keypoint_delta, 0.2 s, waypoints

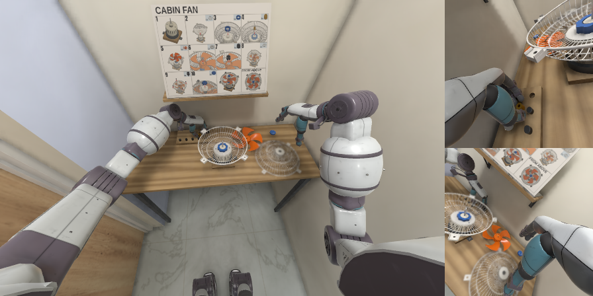R 290 454 466, 1 99 12, -37 -11 92, 119, tips 21 -14 152, 30 130 154, 6 130 155. L -150 696 679, 5 100 4, -82 6 -57, 21, tips 22 -38 153, 34 -79 155, 9 -79 155. Base. Head -5 51. Camera 732, 0 78 63, 100 0 0

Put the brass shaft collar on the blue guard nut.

R500501501501500500499500499t500500500i500500500m500500500 L499503500499500497506499503t499501500i500500500m500500500 B500500500 E500500
